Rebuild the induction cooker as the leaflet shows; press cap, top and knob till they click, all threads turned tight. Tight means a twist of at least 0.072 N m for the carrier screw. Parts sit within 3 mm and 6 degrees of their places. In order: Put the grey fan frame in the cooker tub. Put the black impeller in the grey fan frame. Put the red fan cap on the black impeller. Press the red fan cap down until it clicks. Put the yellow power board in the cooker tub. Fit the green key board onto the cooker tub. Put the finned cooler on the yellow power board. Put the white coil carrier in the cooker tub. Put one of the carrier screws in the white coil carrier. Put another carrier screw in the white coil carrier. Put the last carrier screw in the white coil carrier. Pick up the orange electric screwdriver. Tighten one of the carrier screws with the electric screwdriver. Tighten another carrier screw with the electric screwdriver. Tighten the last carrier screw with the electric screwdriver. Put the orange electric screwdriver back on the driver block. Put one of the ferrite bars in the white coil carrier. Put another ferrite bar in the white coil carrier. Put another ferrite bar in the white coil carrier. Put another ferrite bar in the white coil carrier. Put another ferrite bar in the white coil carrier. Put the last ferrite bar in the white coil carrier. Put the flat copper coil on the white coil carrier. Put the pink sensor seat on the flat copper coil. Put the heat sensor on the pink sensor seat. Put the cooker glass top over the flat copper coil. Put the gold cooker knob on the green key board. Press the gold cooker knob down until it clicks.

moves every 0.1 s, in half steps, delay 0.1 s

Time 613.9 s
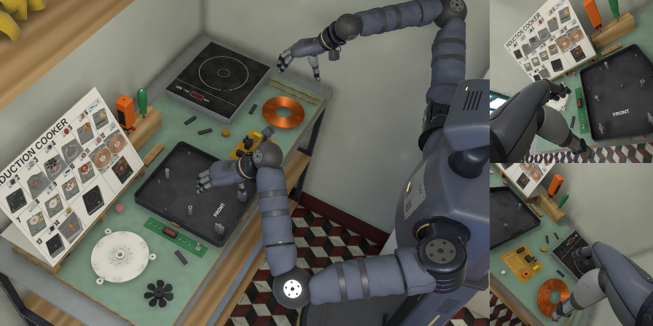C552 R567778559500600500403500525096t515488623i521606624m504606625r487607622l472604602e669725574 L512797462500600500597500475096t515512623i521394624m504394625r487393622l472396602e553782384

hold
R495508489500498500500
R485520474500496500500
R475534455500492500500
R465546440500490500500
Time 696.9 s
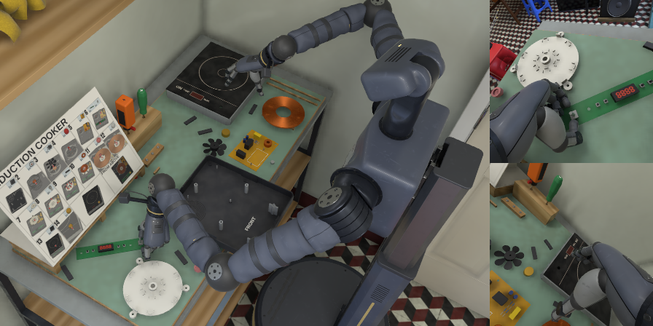C552 R527806569500600500407500536096t515488623i521606624m504606625r487607622l472604602e623743593 L454853447463591518477473594014t517474607i517433606m506457572r490460561l478460556e514799400

Lr500500502
Li499496502l500500501
L500502496i499497502r500499502
L500486496
L498464496502502500500i499498502
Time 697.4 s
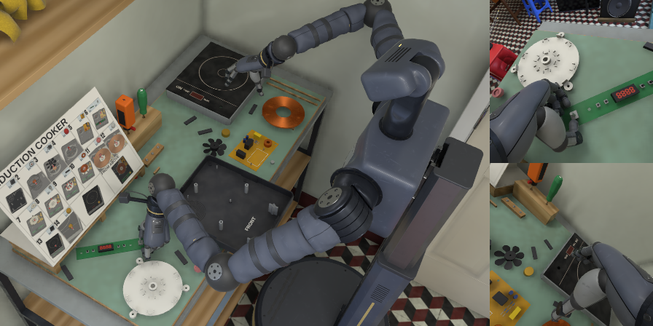C552 R527806569500600500407500536096t515488623i521606624m504606625r487607622l472604602e623743593 L455852447464591517477473594015t517473607i517431609m506457574r490460566l479461559e514799400

L487440492500508500500i500502499
L474432485496518500500t500496499i501506498
L451448472492534501500i501507498e477456471
L426470457488548503500i501506499
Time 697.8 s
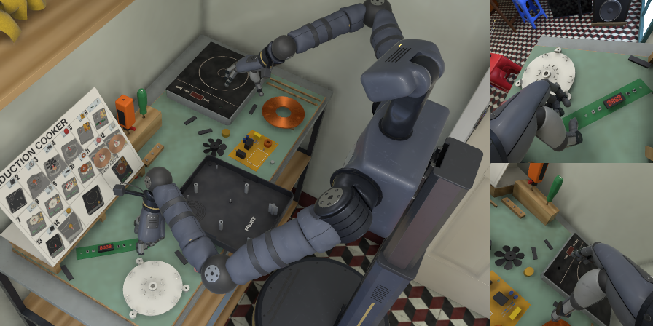C552 R527806569500600500407500536096t515488623i521606624m504606625r487607622l472604602e623743593 L451840444465592520486475596012t517471606i517433608m506457574r490460566l479461559e511796397

L415488448484556502500t500499500
L413494448484558502500
L413496450486560502500t500502500i500502500
L413494450485560504500t501498498i501505498m500500498r500500498l500499499
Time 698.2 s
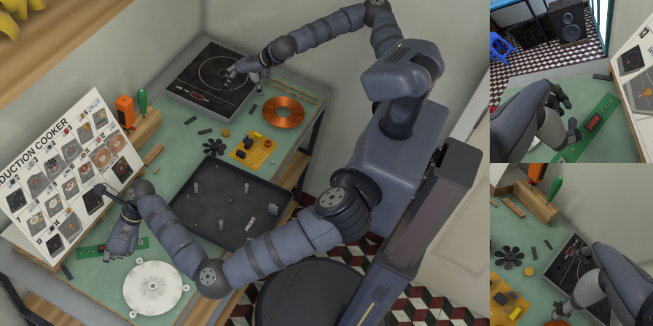C552 R527806569500600500407500536096t515488623i521606624m504606625r487607622l472604602e623743593 L433838434473594522526485595007t517470606i518437608m506457574r490460566l479461559e508787390

L413496448485560504500t501500500i500501500m500499500r500500499l500499500
L413496450485558504500t500496499i500503499m500500499r500500499l500500499
L421502455485554504500t499500501i499497501m500500502r500500501l500500501e491476493
L432508462487546505500t500500501
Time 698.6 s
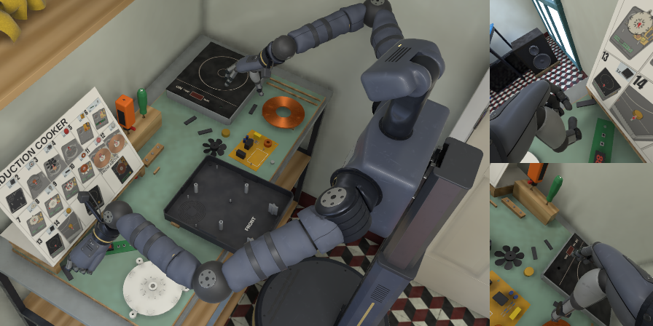C552 R527806569500600500407500536096t515488623i521606624m504606625r487607622l472604602e623743593 L416837423481596521564496577004t518468605i518440607m506457573r490460565l478461559e507782385

L457518475494530503500t500501501
L481526490498514502500
L496522498
hold
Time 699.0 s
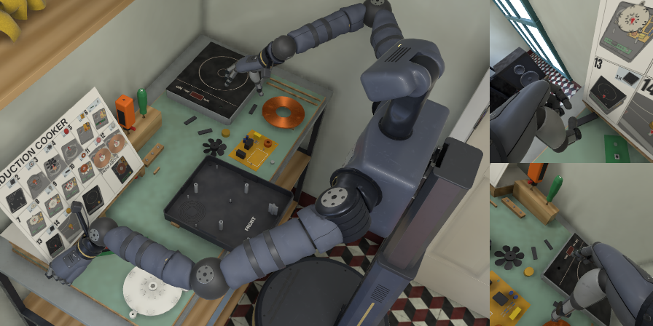C552 R527806569500600500407500536096t515488623i521606624m504606625r487607622l472604602e623743593 L408841418484597520578500563006t518468606i518437608m506457575r490460566l478461560e505780386

hold
hold
L495512505
L493524511
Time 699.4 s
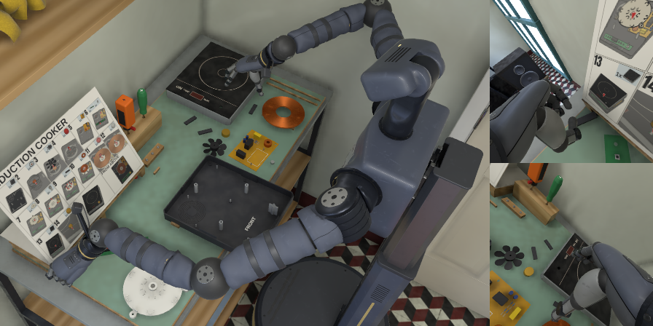C552 R527806569500600500407500536096t515488623i521606624m504606625r487607622l472604602e623743593 L408842419484597520577500563006t518468606i518437608m506457575r490460566l478461560e506780387

L493530511
L493530507
L495530505
L495530507
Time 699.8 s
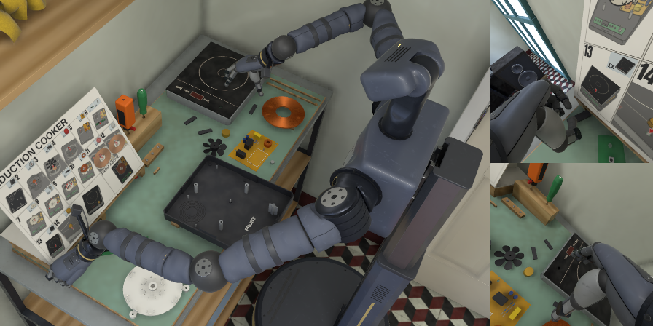C552 R527806569500600500407500536096t515488623i521606624m504606625r487607622l472604602e623743593 L406847420484597520577500563006t518468606i518437608m506457575r490460566l478461560e505783392

L495530505
L495526505
L498516504
hold
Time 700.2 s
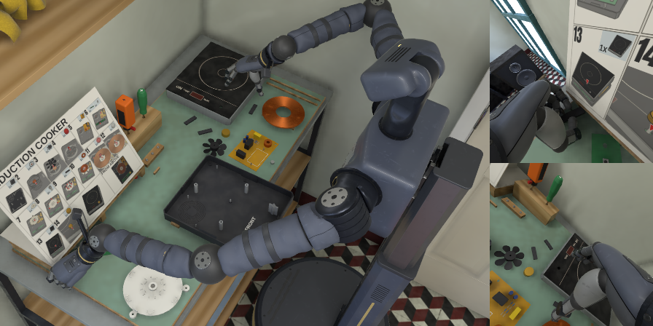C552 R527806569500600500407500536096t515488623i521606624m504606625r487607622l472604602e623743593 L405854422484597520577500563006t518468606i518437608m506457575r490460566l478461560e504785398

hold
Lt500496500i500504500
Lt500495500i501505500
Li501505500
Lt500502500i500501500
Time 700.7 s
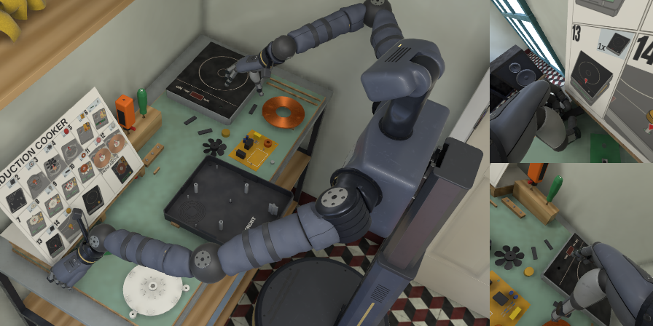C552 R527806569500600500407500536096t515488623i521606624m504606625r487607622l472604602e623743593 L405854422484597520577500563003t517466606i518440608m506457574r490460566l478461560e504785399

Lt500499498i500502498m500500499r500500499l501500499
Lt501496497i501505497m500500497r500500497l501500497
Lt501495497i501505497
Lm500500497r500500497l501500497
Lt501494498i501506497m500500497r500500497
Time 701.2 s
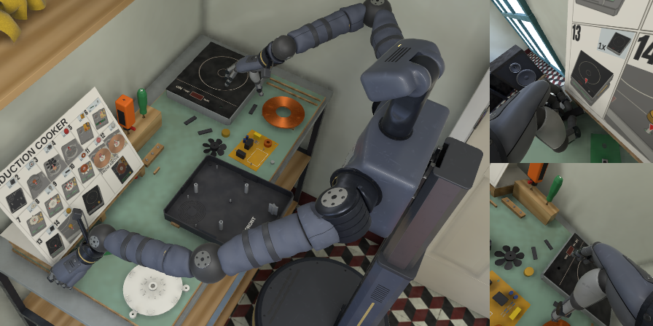C552 R527806569500600500407500536096t515488623i521606624m504606625r487607622l472604602e623743593 L405854422484597520577500563002t518466605i519441607m506457572r490460563l479461557e504785399

Lt500494498m500500497l500500498
Lm500500497r500500497l500500498
L500498498
L502482496m500500497r500499497l500499498
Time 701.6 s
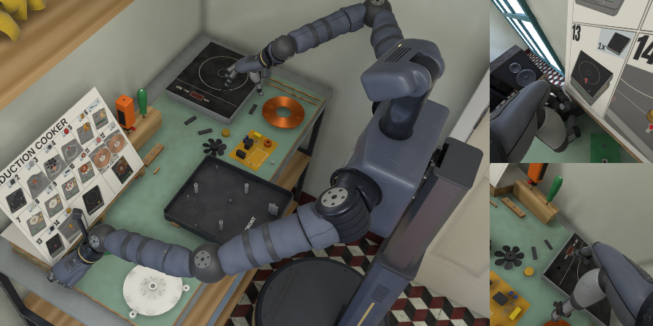C552 R527806569500600500407500536096t515488623i521606624m504606625r487607622l472604602e623743593 L405854422484597520577500563002t518466606i519441608m506457568r490460561l479461555e504785399

L507464493
L507452489m500500497r500499498l500499498
L509448489
L509442491
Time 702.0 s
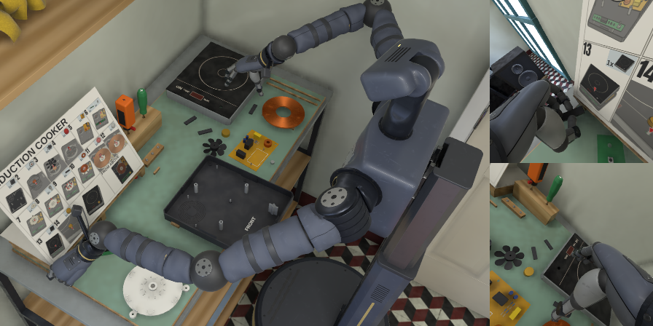C552 R527806569500600500407500536096t515488623i521606624m504606625r487607622l472604602e623743593 L406847420483597520577500563002t518466606i518441608m506457565r490459557l479459552e505783393

L513444491500498500500m500499499r499499499l500499499e501474460
L542462483500484500500
L574482472500470498500
L591496466500464498500
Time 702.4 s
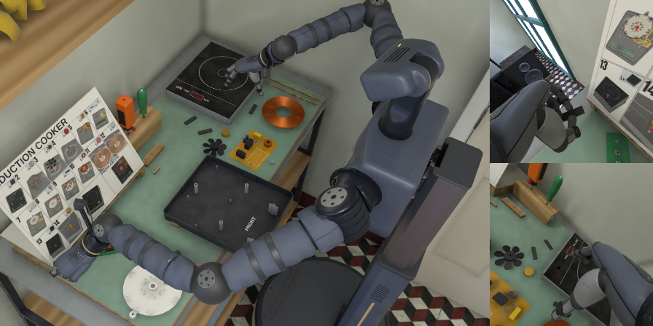C552 R527806569500600500407500536096t515488623i521606624m504606625r487607622l472604602e623743593 L411837418482597519574500567002t518466606i518441608m506456563r490458556l478459551e506779383

L591502464500464500500
L580516469500468500500
L565532477500474498500
L544544485500482498500
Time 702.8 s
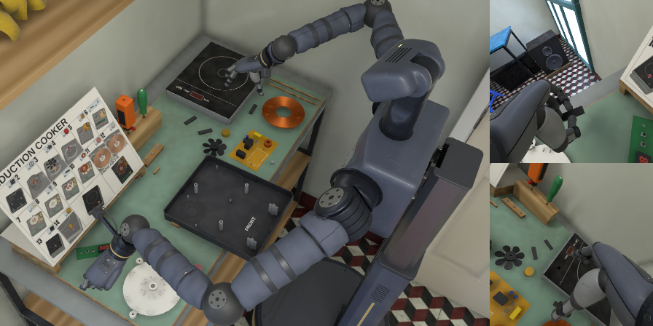C552 R527806569500600500407500536096t515488623i521606624m504606625r487607622l472604602e623743593 L431839410477596514553501585002t518466606i518441608m506456563r490458556l478458551e513779371

L525548491500488498500e506512501
L513546495
L504540498
L502524500
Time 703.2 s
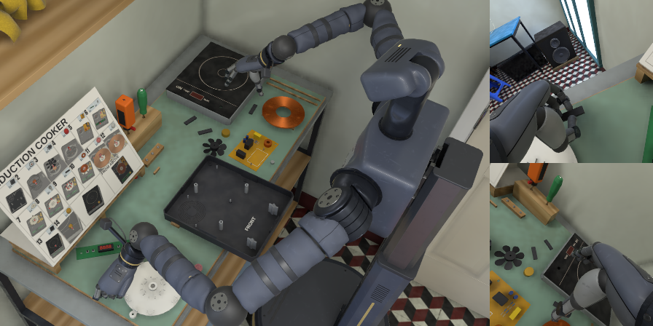C552 R527806569500600500407500536096t515488623i521606624m504606625r487607622l472604602e623743593 L436848409477597512547500588002t518466606i518441608m506456563r490458556l478458551e515782370

hold
hold
L500508500
L498516500500498502500
L498520500500498504500
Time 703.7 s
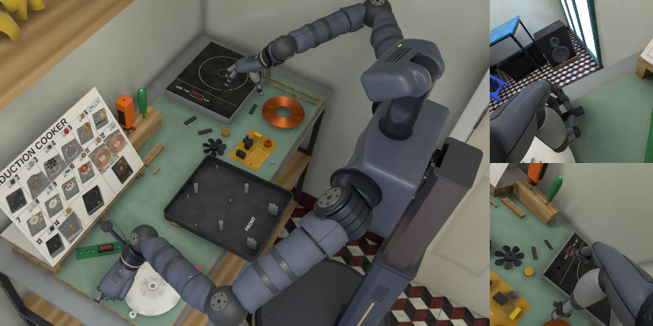C552 R527806569500600500407500536096t515488623i521606624m504606625r487607622l472604602e623743593 L435851409477597512547500588002t518466606i518441608m506456563r490458556l478458551e515784371

L498518502500500504500
L500510500
hold
hold
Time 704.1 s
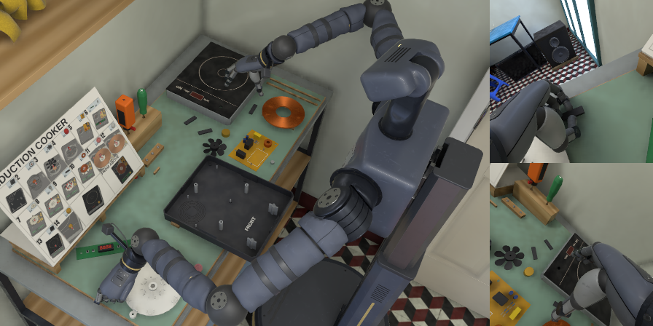C552 R527806569500600500407500536096t515488623i521606624m504606625r487607622l472604602e623743593 L435854409475596512546501589003t518466606i518441608m506456563r490458556l478458551e515785373

L500500500
Lt501496498i501505498r500499499
Lt500499499i500502499r500499500
Lt500501500i500499500r500501500
Lt500502501i500498500r500501500
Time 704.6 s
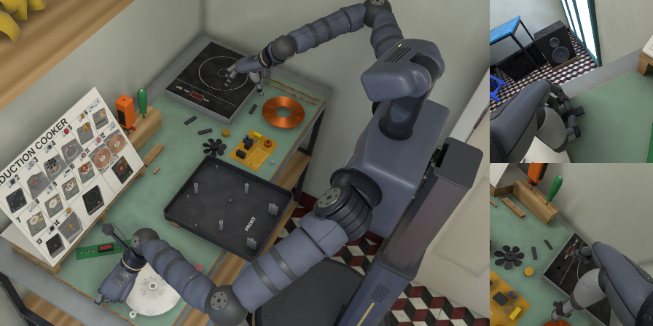C552 R527806569500600500407500536096t515488623i521606624m504606625r487607622l472604602e623743593 L435854409475596512546501589004t518467606i518440608m506456563r490458556l478458551e515785373

Lt500503501i500498500
Lt500502500
L500498500
L500478500500498500500
L502456504i500499500m500501503r500501502l500501501
L508438517500492498500m500500506r500501504l501503503
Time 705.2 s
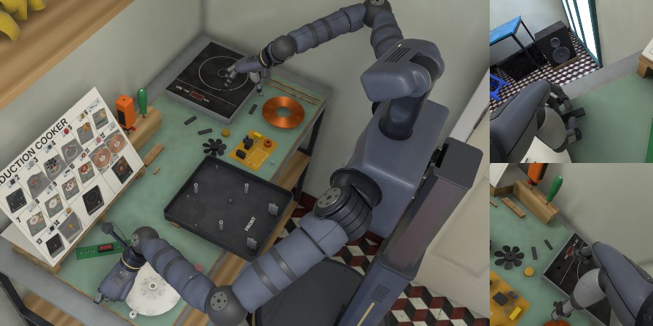C552 R527806569500600500407500536096t515488623i521606624m504606625r487607622l472604602e623743593 L435851409475596512546501589006t518469606i518439608m506456563r490458556l478458551e515785372

L518436534499482494500t499504500i499495500m500500506l501502505
L524454551499474490500m500500506r500500506e475500543
L529478564499468488500m500500505l500500502e472512563
L530494568499464488500r500500504l500499503e475520576
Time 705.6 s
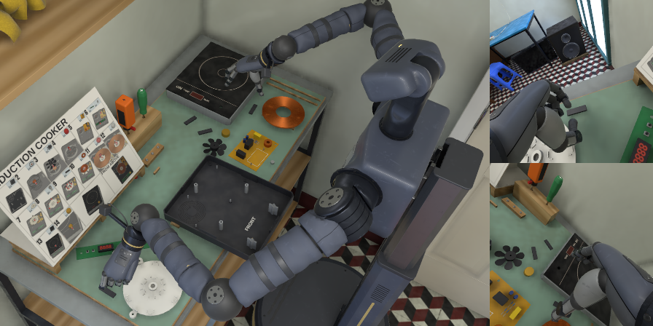C552 R527806569500600500407500536096t515488623i521606624m504606625r487607622l472604602e623743593 L439840417478597508533499595012t517472606i518434608m506456571r490460562l479461556e512783376

L532498568497464488500m500500502l500500504
L533500566497466488500r500500502l500500502
L533500566499466488500l501500501
L533500566499466488500e477486574
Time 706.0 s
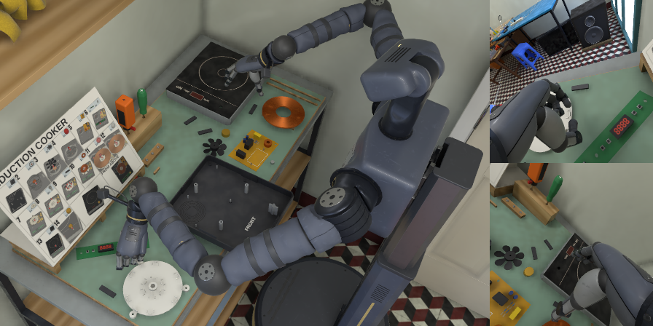C552 R527806569500600500407500536096t515488623i521606624m504606625r487607622l472604602e623743593 L446840431485599502507499600013t517473606i517433608m506456574r490460566l478461559e507787392

L533500564499466488500e466456567
L528504558499468490500e471452563
L524510549499472492500e481468560
L516520532499482494500e495490544
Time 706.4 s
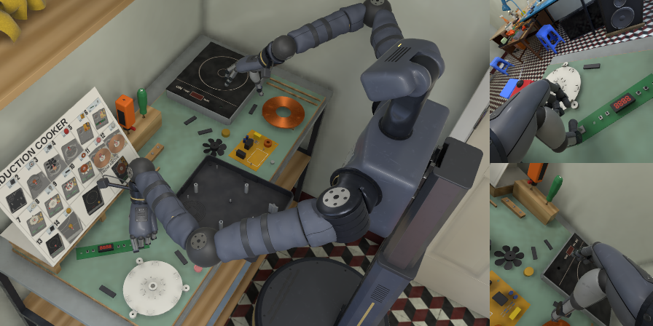C552 R527806569500600500407500536096t515488623i521606624m504606625r487607622l472604602e623743593 L453841444492600499483499599013t517473606i517433608m506457574r490459566l479461559e502782407

L509530513500492496500
L504522502
L500508500
hold
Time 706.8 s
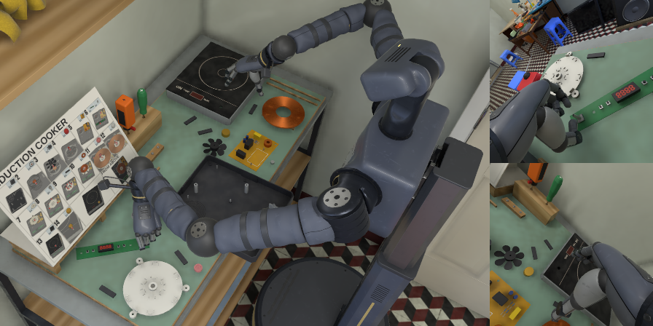C552 R527806569500600500407500536096t515488623i521606624m504606625r487607622l472604602e623743593 L455845447495600499477500597013t517473606i517433608m506457574r490459566l479461559e501781414

hold
L500510500
L500522500
L500530500
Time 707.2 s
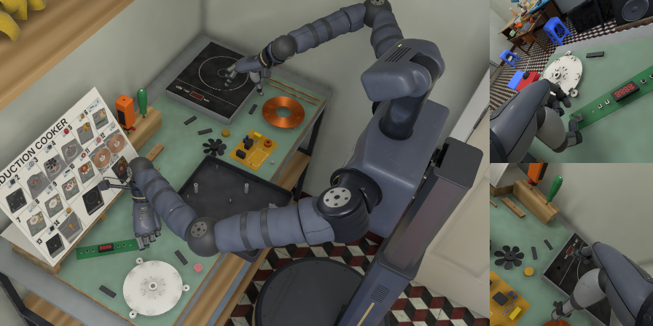C552 R527806569500600500407500536096t515488623i521606624m504606625r487607622l472604602e623743593 L454847447495600499477500597013t517473606i517433608m506457574r490459566l479461559e501782414

L500528500
L500526500
L502524500
hold
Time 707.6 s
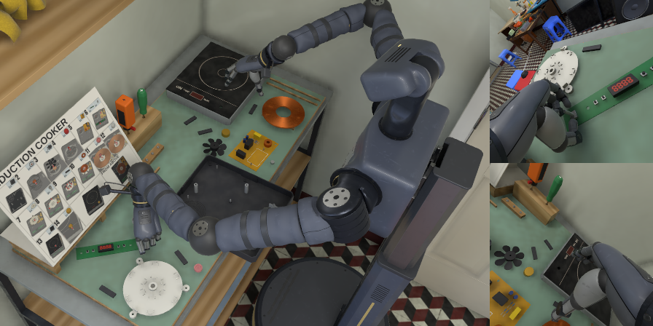C552 R527806569500600500407500536096t515488623i521606624m504606625r487607622l472604602e623743593 L454852447495600499477500597013t517473606i517433608m506457574r490459566l479461559e503784416

L500504500
hold
Lt500496500i500504500
Li501505500
Lt501496500i501505500
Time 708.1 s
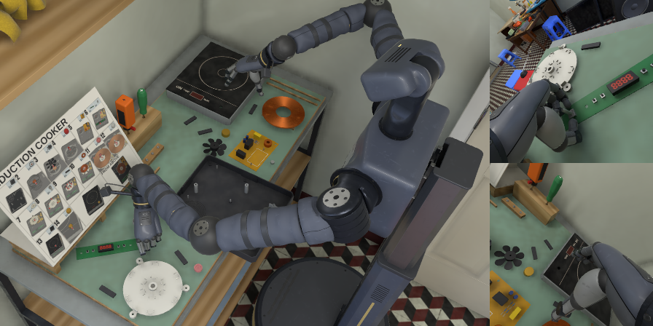C552 R527806569500600500407500536096t515488623i521606624m504606625r487607622l472604602e623743593 L454854447495600499477500597010t517471606i518435608m506457574r490459566l479461559e503785417

Li501505500
Lt500498500i500505500
Lt500498500i500505500
Lt500501500i500501500
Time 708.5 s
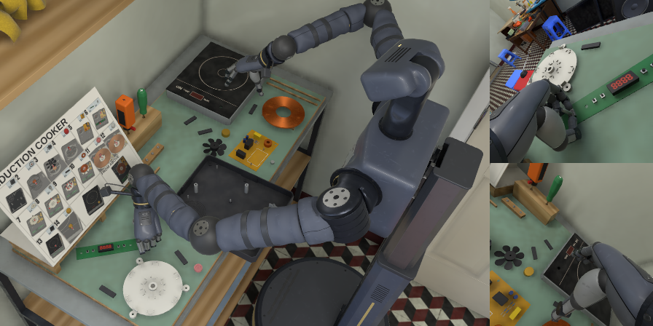C552 R527806569500600500407500536096t515488623i521606624m504606625r487607622l472604602e623743593 L454854447495600499477500597004t517468606i518442608m506457574r490459566l479461559e503785417

Lt501496498i501505497m500500499r500500499l500500499
L500502500t501490495i502510494m500500497r500500497l500500497
Lt502486493i503513492
Lm500500497r500500497l501500497
Lt501485492i503515491m500500497r500500497
Lm500500497l501499498
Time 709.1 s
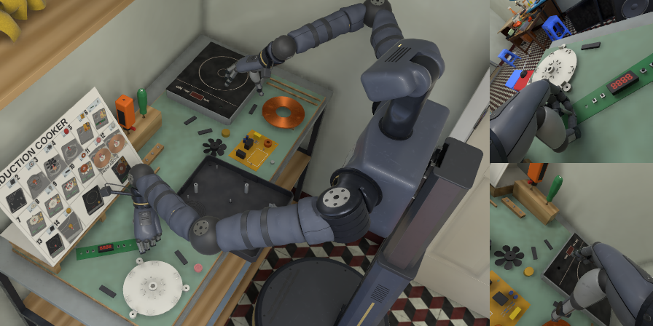C552 R527806569500600500407500536096t515488623i521606624m504606625r487607622l472604602e623743593 L454854447495600499477500597003t518467606i518442608m506456571r490460563l479460556e503785417

Lm500500497r500500497l500500498
hold
L502500500t501485492m500500497r500499497l500500498
L510496501500504500500
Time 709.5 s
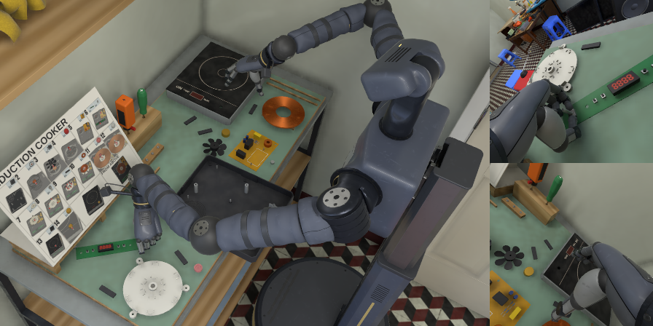C552 R527806569500600500407500536096t515488623i521606624m504606625r487607622l472604602e623743593 L454854447495600499477500597002t518467606i519442608m506456567r490460559l479460554e503785417

L518494502500510500500m500500497r500499498l500499498
L513494506500522500500
L505494507500532500500
L497496508500536500500m500499499r499499499l500499499
